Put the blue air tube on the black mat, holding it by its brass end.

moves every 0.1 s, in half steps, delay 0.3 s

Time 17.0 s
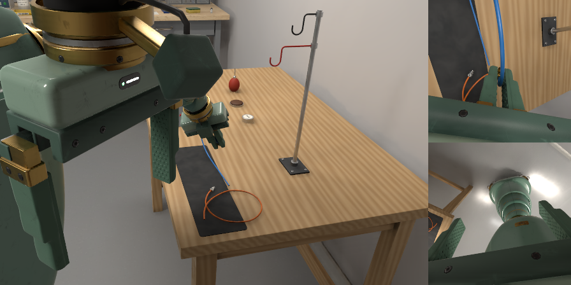C529 R488552310500600499447499415110e443503255 L513631472542586529591459489009e426552465

L498572497480508480500e507528500
Re500502500 L496558498484506484500e505532496
L497538500489504491500
L500518500494502495500
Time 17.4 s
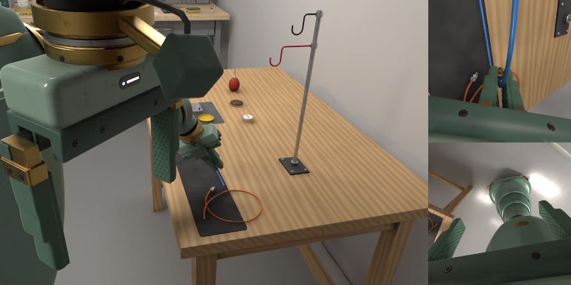C529 R488552310500600499447499415110e443502255 L513648471556581514583444491009e427556465

hold
hold
hold
hold
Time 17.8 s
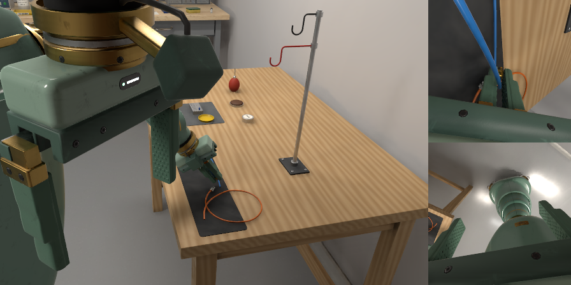C529 R488552310500600499447499415110e443503255 L513654471561579508580440492009e428560465

hold
L500498500500500500513
hold
hold
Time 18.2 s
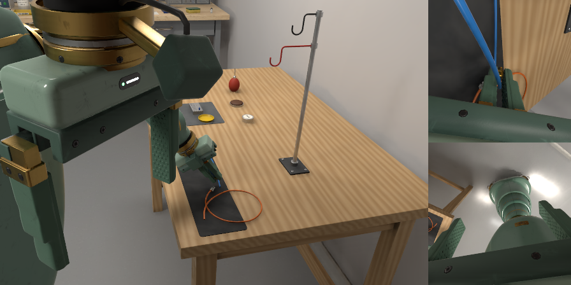C529 R488552310500600499447499415110e443503255 L513653471560579508580440492009e428560465

hold
L500500500501500502500
L503502500501500509500
L506502501502500516500
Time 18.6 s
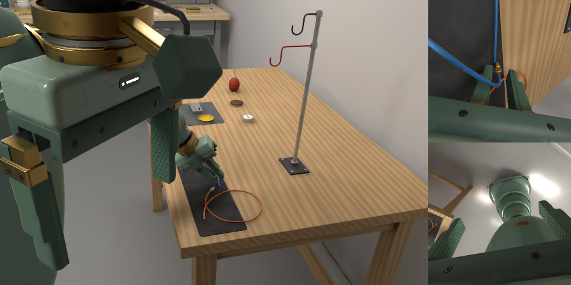C529 R488552310500600499447499415110e443503255 L513653471560579508580440492022e428559465

L508502501503500528500
L509500499503500535503
L508498497504500536500
L505494496505498538509
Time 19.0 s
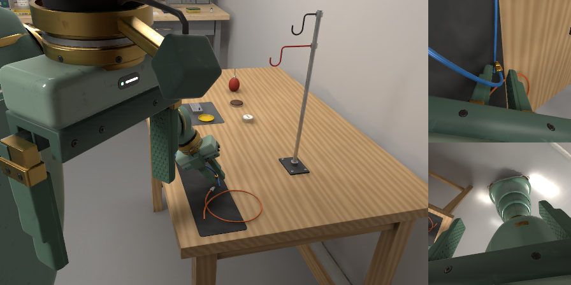C529 R488552310500600499447499415110e443503255 L514654472553584509585447492022e433557467

L500488493505498538500e593454492
L498476487504500536527e566462489
L496450478503500535500e531466492
L495428469502500530537
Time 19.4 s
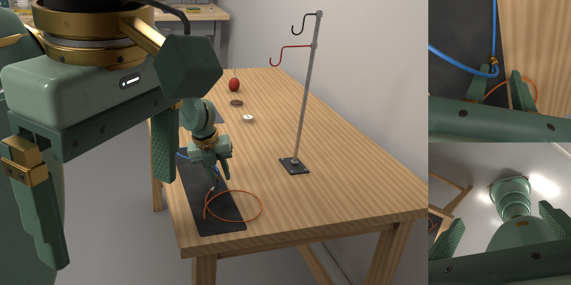C529 R488552310500600499447499415110e443502255 L516652471525596512597476491032e460541468

L496410464502500520500
L496408464501500512522
L496424471502500506500
L499448481e480482500
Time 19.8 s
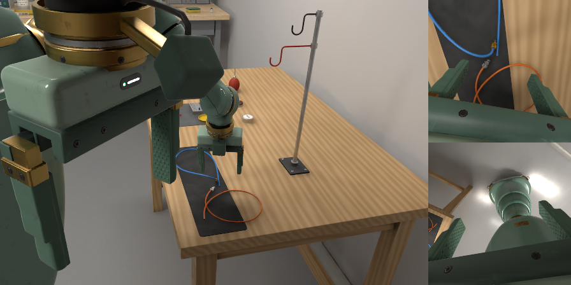C529 R488552310500600499447499415110e443503255 L515638464504599514600497491096e462533467

L500474490
hold
L500498500
hold
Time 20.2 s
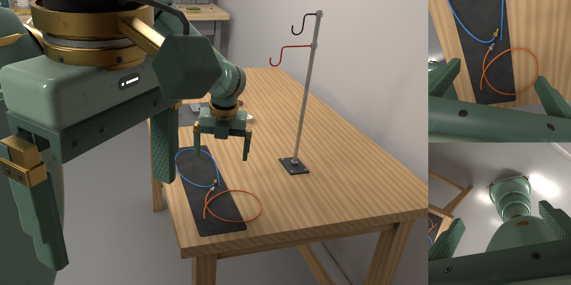C529 R488552310500600499447499415110e443503255 L514626460501599514600500490110e459528467

hold
hold
hold
hold
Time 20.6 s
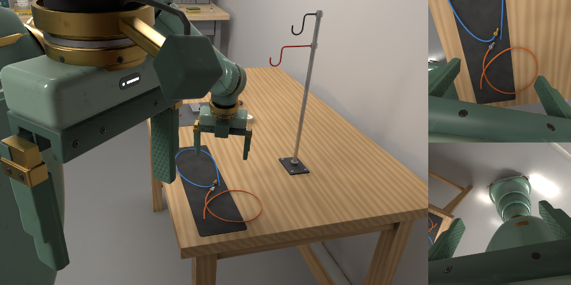C529 R488552310500600499447499415110e443503255 L514626460501599514600500490110e458528467

hold
hold
hold
hold
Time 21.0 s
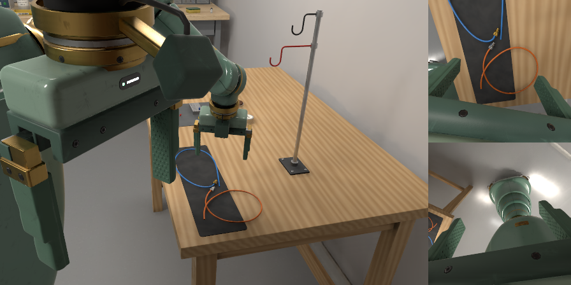C529 R488552310500600499447499415110e443503255 L514626460501599514600500490110e458528467

hold
hold
hold
hold
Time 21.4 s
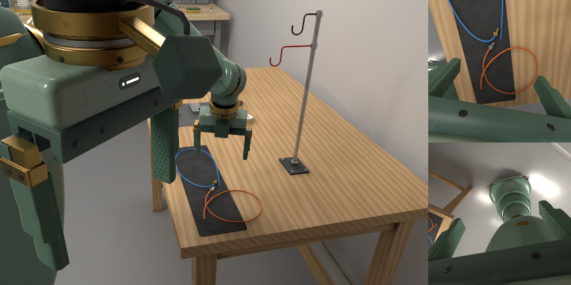C529 R488552310500600499447499415110e443503255 L514626460501599514600500490110e458528467

done
